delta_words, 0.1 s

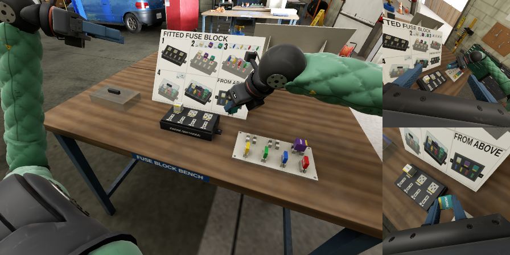R 131 297 469, -26 80 53, 90 0 44, 27. L -192 102 496, 94 28 19, 27 -29 -92, 110. Camera 407, 0 63 77, 100 0 0

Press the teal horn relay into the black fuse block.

R left 17 away 11 ccw 10 close 27 L right 0 tipaway 0
